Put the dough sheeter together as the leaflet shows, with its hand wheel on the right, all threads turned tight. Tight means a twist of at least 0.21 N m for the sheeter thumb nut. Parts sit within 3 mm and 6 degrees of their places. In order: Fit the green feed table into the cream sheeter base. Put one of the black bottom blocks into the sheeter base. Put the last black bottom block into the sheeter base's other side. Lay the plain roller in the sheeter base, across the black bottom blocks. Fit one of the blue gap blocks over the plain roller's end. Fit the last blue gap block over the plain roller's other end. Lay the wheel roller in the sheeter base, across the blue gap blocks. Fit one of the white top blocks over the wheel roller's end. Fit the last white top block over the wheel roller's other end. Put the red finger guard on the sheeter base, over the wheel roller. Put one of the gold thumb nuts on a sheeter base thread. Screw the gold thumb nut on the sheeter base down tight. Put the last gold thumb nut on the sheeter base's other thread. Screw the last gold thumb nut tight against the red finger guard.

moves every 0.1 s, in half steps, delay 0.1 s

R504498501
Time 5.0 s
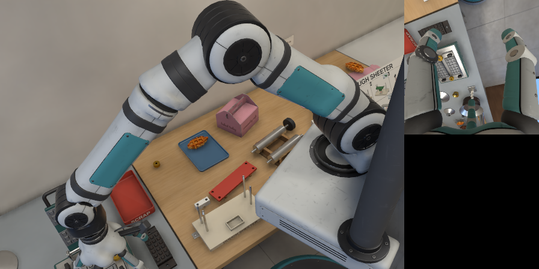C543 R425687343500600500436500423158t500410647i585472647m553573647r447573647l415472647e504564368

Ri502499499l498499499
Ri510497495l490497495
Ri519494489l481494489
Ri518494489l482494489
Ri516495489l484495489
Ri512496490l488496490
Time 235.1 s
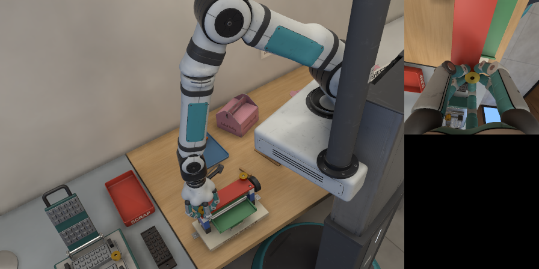C543 R470734409500600500462500407023t500483646i519496647m512518647r489517647l481496647e501574417

R502502500500606500500
R502502500500606500500
R502502500500608500500
R502502500500608500500
R502502500500608500500
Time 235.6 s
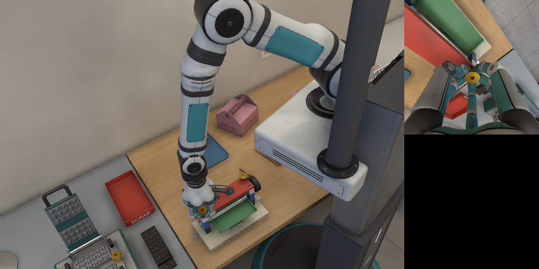C543 R470734409500600500402500481023t500483646i519496647m512518646r489517647l481496647e501574416

R502502500500608500500
R502502500500608500500
R502502500500606500500
R502502500500606500500
R500502500500608500500t499513493i483505491r511486491
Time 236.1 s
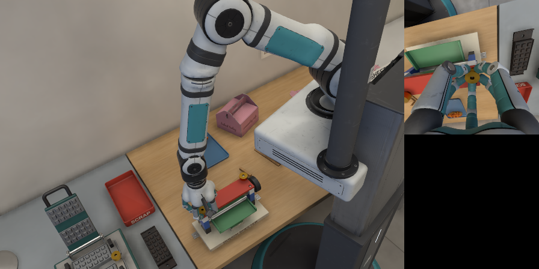C543 R470734408500600500430500571023t500483646i519496647m512518646r489517647l481496647e501574416

R500502502500608500500
R500502502500608502500
R500502502500608502500
R500502502500606500500
R500502502500606500500
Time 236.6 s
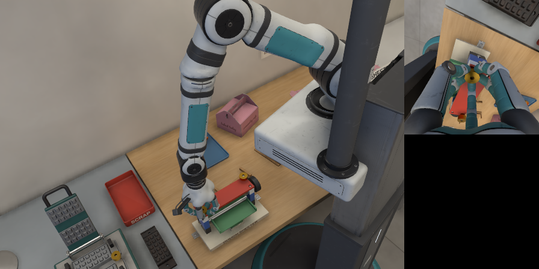C543 R470734408500600500521500598023t500483646i519496647m511518646r488517647l481496647e501574416

R502502502500608500500
R502502502500608502500
R502502502500606502500
R502502502500580500500
R502502502500538500500t499513493i483504491m484484487r512487491
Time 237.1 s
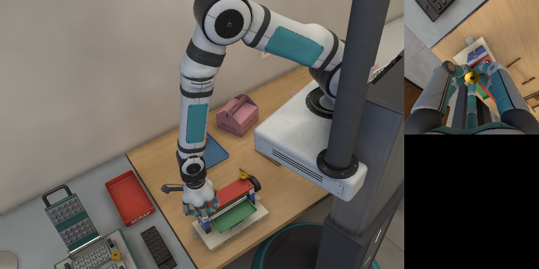C543 R469734408500600500591500542023t500483646i519496647m511518646r488517647l481496647e501574416

hold
Rt499513493
R502498500t499513493i483503491
Rt499513493
Rt499513493
Rt499513493
Rt499513493l517508490
Rt499507497i490502496m491491494r507492496l510504495
R502500502t500501500i499500500m499499500r501499500l501500500
R502500502500498500500t500499500i501500500m500501500r500501500l499500500
R504500503500494500500
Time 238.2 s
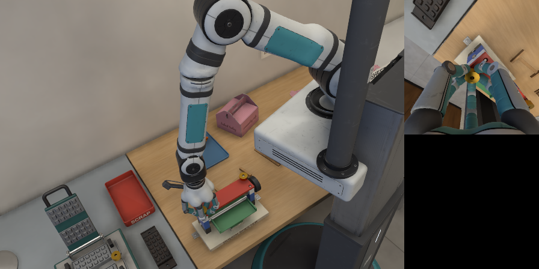C543 R469734408500600500592500539025t500482647i519496648m512519647r488517648l480495647e501574416

R504500503500486500500t500499499i501500499m500500499r500501499l500500499
R504500503500470500500m501501499l499500499
R504498501500448500500t500496499i504498499m503504499r498504499l496499499
R504496501500420500500t500492500i506497500m504504500r496505499l494498499
R502496500500402500500t500492500i504496500l496497500
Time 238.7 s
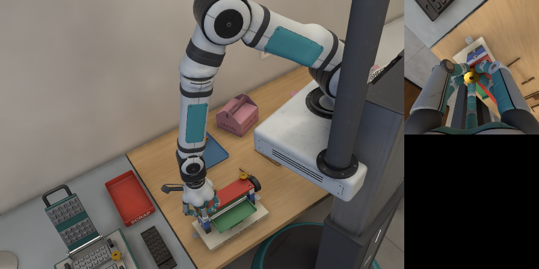C543 R470734409500600500576500565031t500478646i522495647m513521646r486520647l477494647e501574416

R502498500500398500500t500496500m502500500r499501500l498498500
R502498500500398500500m500499500l500499500
R502498500500396500500t500501500
R502498500500396500500
R502498500500396500500
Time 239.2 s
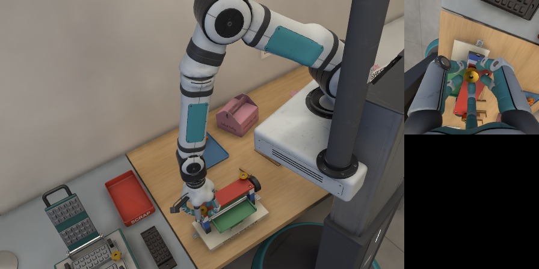C543 R469733409500600501491499600038t500473646i525492647m516522646r484522647l474492646e501574416

R504498501500398500500
R502498500500398500500
R502498500500396498500
R502498500500396498500
R502500500500396500500
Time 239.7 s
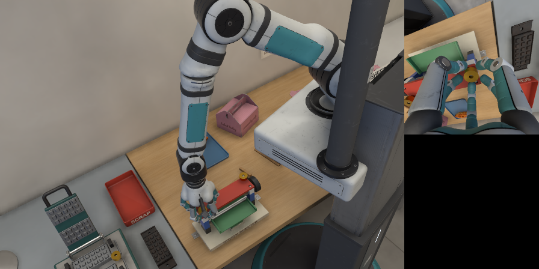C543 R470733409500600501413500549037t500473646i525492647m515522646r484522646l474492646e502574416

R502498502500396500500
R502498502500396500500
R502498500500398500500
R504500501500398500500
R502498500500396500500
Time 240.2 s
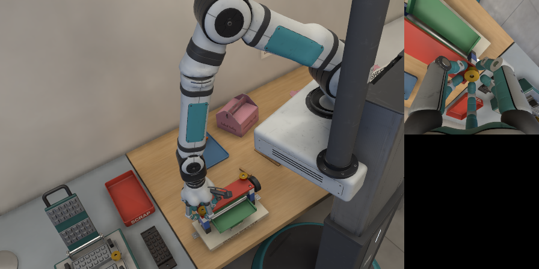C543 R470733409500600500410500457037t500473646i525492647m515522646r484522646l474492646e501574416

R502498500500396500500
R502498500500396500500
R504498501500396498500
R502498500500398500500
R502498500500398500500
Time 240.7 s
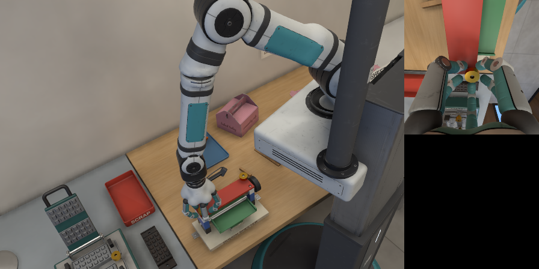C543 R470733409500600500484500401037t500473646i525492647m515522646r484522646l474492646e501574417

R502498500500396500500
R502498500500396500500
R502498500500396500500
R502498500500396500500
R502498500500396500500
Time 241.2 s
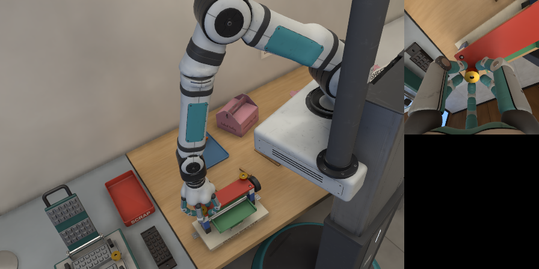C543 R470733409500600500572500431037t500473646i525492647m515522646r484522646l474492646e501574417

R502498500500398500500
R502500500500398500500
R502500500500420500500
R502498500500460500500
hold
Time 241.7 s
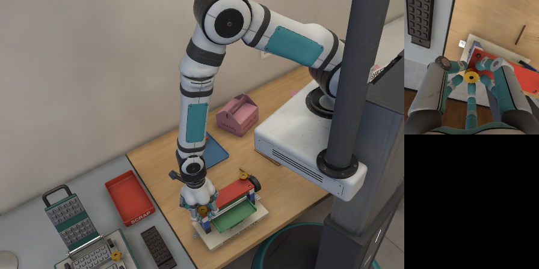C543 R470734409500600501600500506037t500473646i525492647m515522646r484522646l474492646e501574416

hold
hold
Rt500503500i496501500m499498500r502497500l503501500
R502498500500502500500t500506500i493502500m497495500r504494500l506502500
R502500500500504500500t500509500i490503500m495493500r506492500l509503500
R502500500500508502500t500509500i494502499m494492500r503496500l510503500
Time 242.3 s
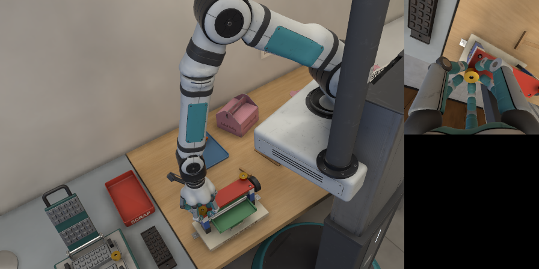C543 R470733409500600501600500507030t500477646i521493647m514519646r487519647l477493647e501574416

R502500500500520502500t500502500i494502499m497496500r500500499l505501500
R502502500500536500500t500502498i495502497m498497498r503494497l504501497
R502502500500564500500t500507495i488504493m493491493r507487493l511502493
R502502500500590500500t500512493i482506489m489486489r511482489l517504489
R502500500500602500500t500512493i482507489r511482489l518505489
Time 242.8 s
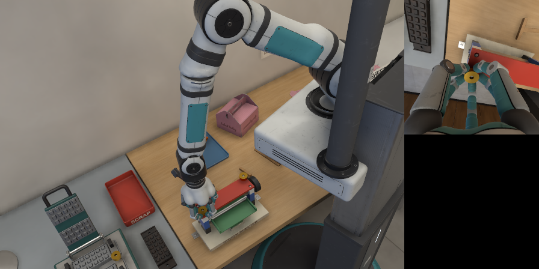C543 R470734409500600501595500470024t500480646i518494647m512516646r489518647l481494646e501574416

R502500500500606502500t500512494r510483490l517505490
R502500500500608502500
R502498500500608500500r509483490
R500500500500608500500
R500500500500610500500
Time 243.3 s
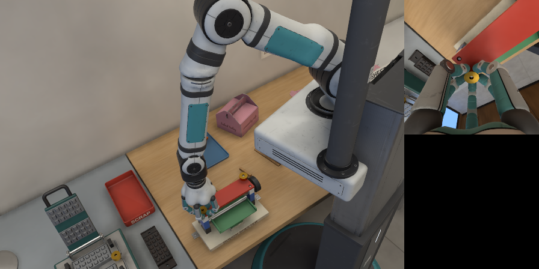C543 R470734409500600500527500404023t500481646i517493646m512516646r489517646l481495646e501574416

R500500500500610502500
R500500500500608502500
R500500502500608500500i483509490r508482490l517504491
R500500502500608500500
R500500502500608500500
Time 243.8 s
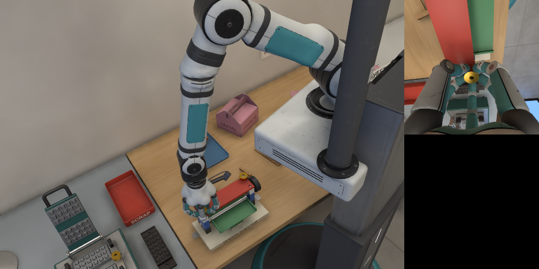C543 R470734409500600500433500426023t500481646i517494646m512515646r489517646l481495646e501575416

R500500502500608502500
R500500502500608502500
R500500502500608500500
R502500502500608500500
R502500502500610502500
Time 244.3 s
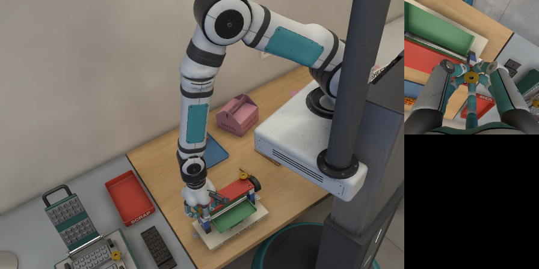C543 R470734408500600500401500516023t500480646i517494646m511515646r489517646l481494646e501575416

R502500502500610502500
R502500502500608500500
R502500502500608500500
R502500502500608500500
R504500503500608500500
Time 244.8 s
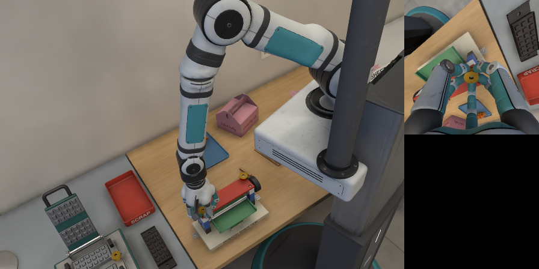C543 R470734408500600500461500592023t500480646i517494646m511516646r488517646l481494646e501575416

R504500503500608502500
R504500503500608502500
R504500503500608500500
R502500500500608500500r508482491l518505490
R502500500500608500500
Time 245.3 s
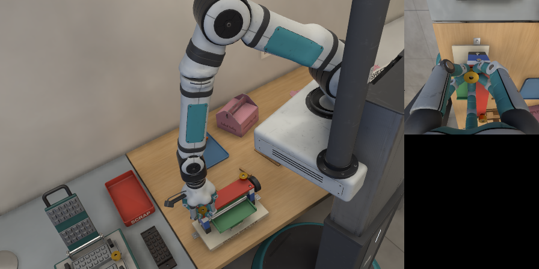C543 R470734409500600500557500582023t500480646i517494646m511516646r488517646l481494646e501575417

R504500501500592500500
R502500500502552500500
hold
hold
hold
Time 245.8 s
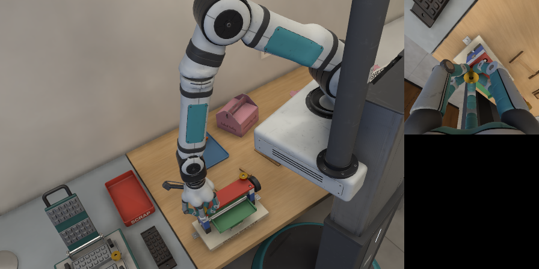C543 R470734409500600501591500542023t500481646i517494646m511516646r488517647l481494646e501575416

Rt500507496i490505494m494492495r505489494l511504494
R502498500500496500500t500501499i498501499m499499499r501498499l502501499
R502498500500494500500t500499500i501500500m500501500r500501500l499500500
R502498500500490500500m500501500
R504498501500476500500t500499500i501500500m501500500r500501500
R504498501500456502500m501500500r499500500l499500500
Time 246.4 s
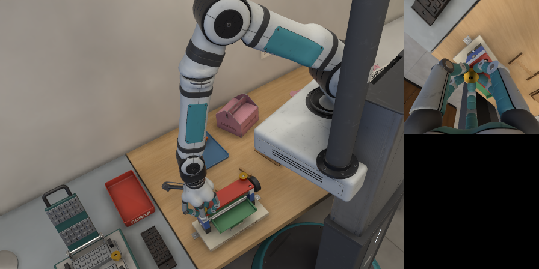C543 R470734409500600500587499550027t500478646i519494647m512518646r487518647l479493647e501574416

R502498500500428500500t500496499i504499499m503503499r497503499l496499499
R502496500500406500500t500495499i506498499m504504499r497504499l495499499
R502496500500394500500t500495500m503504500l495499499
R502498500500392500500t500498501m502502501r499502500l498499500
R502498500500392500500i502499501
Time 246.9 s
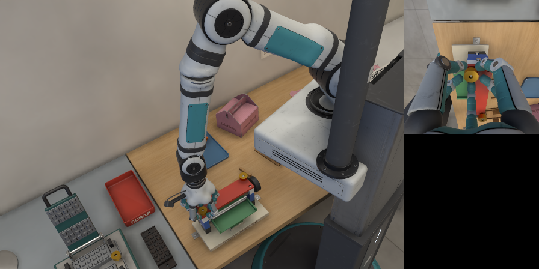C543 R470734409500600501520499598037t500473646i525492646m515522646r484522646l474492646e501574416

R502498500500394500500l501500501
R502498500500394500500
R504500501500392500500
R504500501500392498500
R502498500500392498500
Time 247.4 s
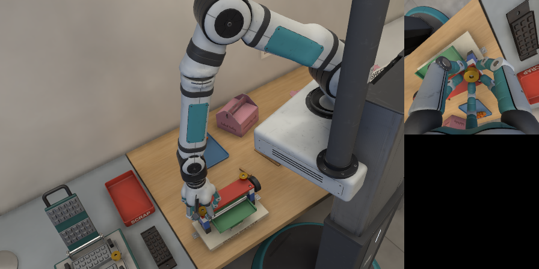C543 R470734409500600501429499570037t500473647i526492647m516522646r484522647l475492647e501574416

R502498500500392500500
R502498500500392500500
R502498500500392500500
R502498500500392500500
R502498500500392500500
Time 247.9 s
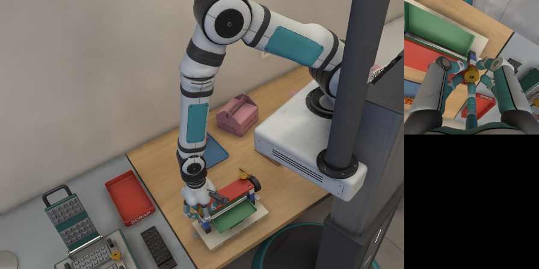C543 R470734409500600500403500477037t500473647i526491647m516522646r484522647l475492647e501574416

R502498500500392498500
R502498500500394498500
R502498500500394500500
R502498500500392500500
R502498500500392500500
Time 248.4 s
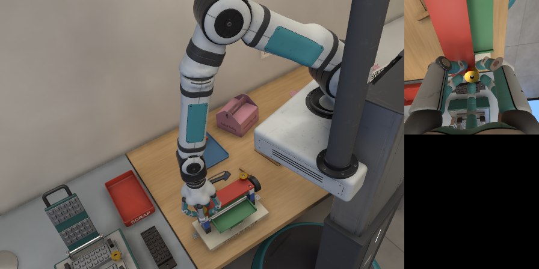C543 R470734409500600501466501406037t500473647i526491647m516522646r484522647l475492647e501574416

R502498500500392500500
R502498500500392500500
R502498500500392500500
R502500500500392500500
R502500500500392500500
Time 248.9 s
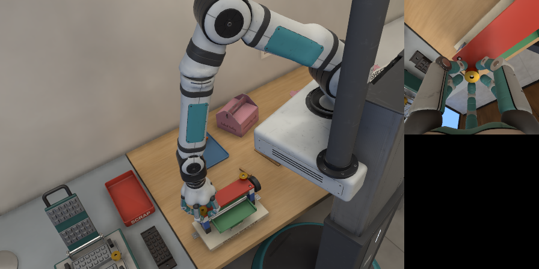C543 R470734409500600501561500421037t500473647i526491647m516522646r484522647l475492647e501574416

R502498500500392500500
R502498500500392500500
R504498501500394500500
R504498501500414500500
R502498500500454500500
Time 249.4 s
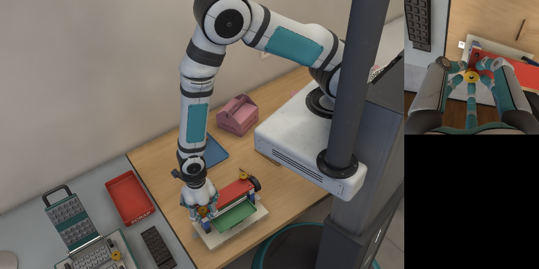C543 R470734409500600501600500503037t500473647i526491647m516522646r484522647l475492647e501574416

hold
hold
Rt500501500i498501500m500499500r501499500l502501500
R502498500500502500500t500505500i495502500m498496500r503496500l505502500
R502498500500504500500t500508500i492503500m496494500r505493500l508503500
R502498500500508500500t500510500i492502500m494492500r506491500l505502500
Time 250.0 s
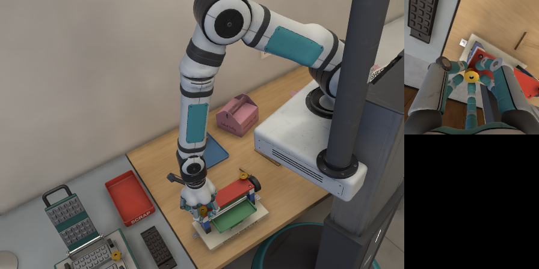C543 R470734409500600501600500508033t500476647i523492647m515520646r486520647l477493647e501574416

R502498500500520500500t500505500m497496500r503496500
R502498500500536500500t500501500i497501499m499499500r501498499l504501499
R502500500500564500500t500506496i491503495m495494495r505493495l511503495
R502500500500590502500t500511494i485506491m490488492r509487491l517505491
R504500503500602502500t500514492i481507488m488485489r511483489l521506488
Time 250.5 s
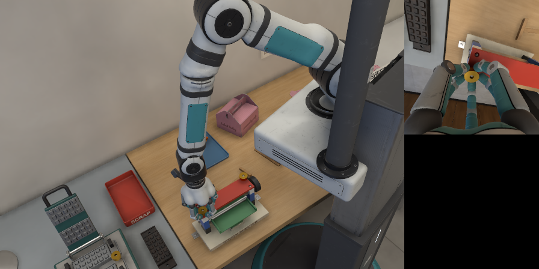C543 R470734409500600500596500471024t500481647i519494647m513516647r489517647l480494648e501574416

R504498501500604500500t500513493
R502498500500604500500m488486490
R502498500500604500500
R502498500500602500500
R502498500500602500500
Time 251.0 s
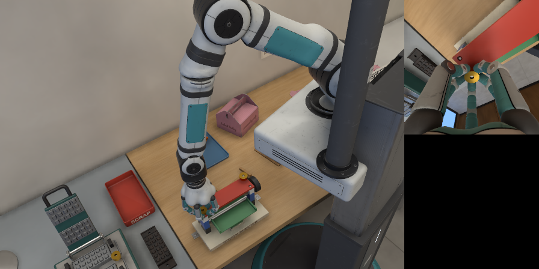C543 R470734409500600500531500405023t500481646i519494647m513515646r489516647l481494647e501574416

R502498500500604500500
R502498500500604500500
R502498500500604500500
R502498500500604502500
R502498500500604502500
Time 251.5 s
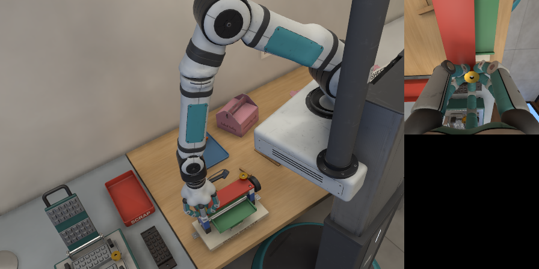C543 R470734409500600500440500420023t500481646i519494647m513515646r489516647l481494647e501574416

R502498500500604500500i482505489m487487490
R500498500500604500500
R500498500500604500500
R502498502500604500500
R502498502500604500500
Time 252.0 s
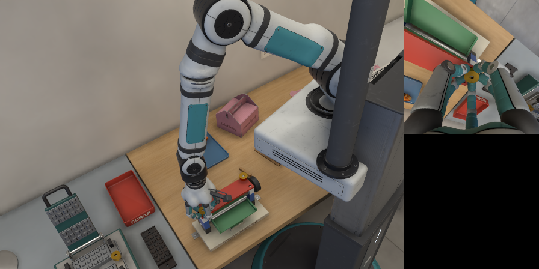C543 R470734409500600500400500504022t500481646i519494647m512515646r489516647l481494647e501575416

R502498502500604502500
R502498502500604502500
R502498502500604500500
R502498502500604500500
R502498502500604500500
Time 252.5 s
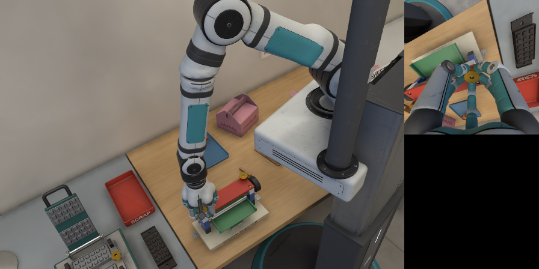C543 R470734408500600500446500584022t500481646i519494646m512515646r489516647l481494647e501575416

R502498502500604502500
R502498502500604502500
R502498502500604500500
R502498502500604500500
R502498502500604500500
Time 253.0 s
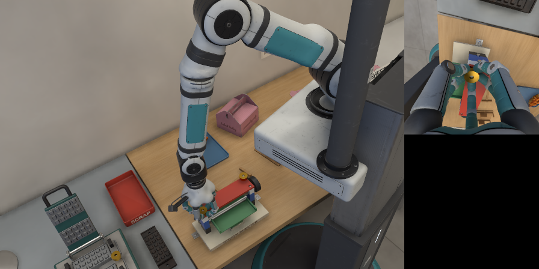C543 R470734408500600500539500592022t500481646i518494646m512515646r489516647l481494647e501575416

R502498502500602500500
R502498502502594500500i482505490m486488490r510484490l519506489
R504498503502558500500
hold
hold
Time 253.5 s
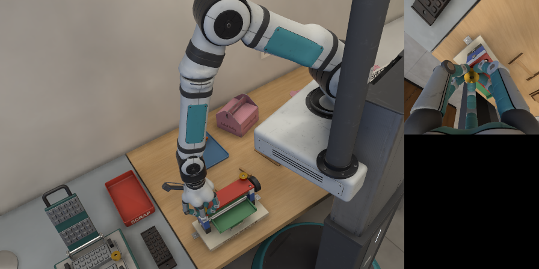C543 R470734409500600500591500542022t500481646i518494646m512516646r488516647l481493647e501575416

Rt500512493i483505491m488488491r510485490l518506489
Rt500506497i492502496m494494496r505493496l509503496
R504498501500496500500t500499500i499500500m500500501r501500500l501500500
R502498500500494500500i501500500m500501500r500501500l499500500
R502498500500490500500m500501500r500501500
R502498500500476500500t500500499i501500499m500501499r500501499l500500499
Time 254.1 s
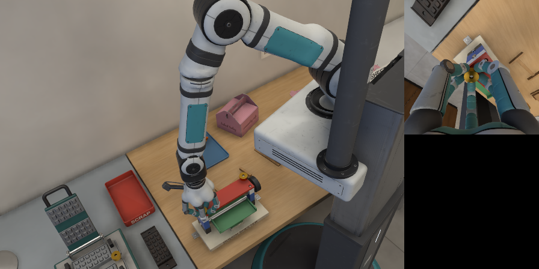C543 R470734409500600500589500546026t500479647i520494647m512517647r487517647l479493648e501575416

R502498500500458500500t500499499i501499499m501501499r499501499l499500499
R502498500500430500500t500495499i505498499m503504499r497504499l495499499
R502498500500406500500t500493500i506497499m504504500r497505499
R502498500500394500500t500495501i504498501m502503501r498504500l496499500
R502498500500392500500t500498501i502499501
